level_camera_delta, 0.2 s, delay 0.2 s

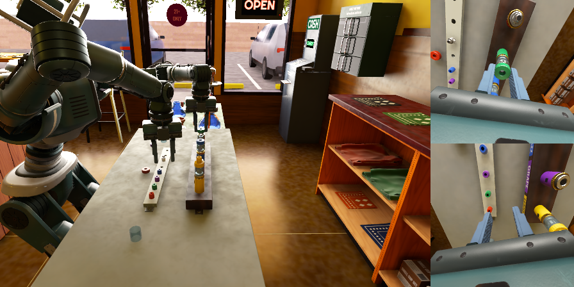R -153 373 744, 0 100 0, 97 0 24, 40. L -50 356 968, 0 100 1, 100 0 10, 28. Base. Camera 506, 1 40 92, 100 -2 0

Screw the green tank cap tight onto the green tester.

R500500500 L500511499500500500490 B500500500
